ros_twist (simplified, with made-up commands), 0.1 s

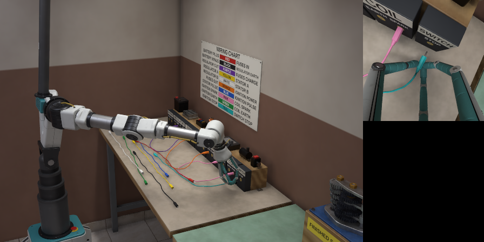R 706 -721 52, 33 -5 -94, -14 -99 0, 4, tips 0 -18 198, 4 1 200, -2 1 198. Base. Camera -321 -2151 997, 44 83 -34, 88 -47 0

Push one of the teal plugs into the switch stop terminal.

twist: {linear: {x: -0.084, y: 0.054, z: 0.016}, angular: {x: -0.01, y: 0.07, z: 0.03}}
gripper: {position: 0.027}
thumb: {thumb_x: 0.000, thumb_y: 0.026, thumb_z: -0.015}
index: {index_x: -0.026, index_y: -0.016, index_z: -0.025}
middle: {middle_x: 0.025, middle_y: -0.015, middle_z: -0.020}
cmd_vel: {linear: {x: 0.000, y: 0.000}, angular: {z: 0.00}}
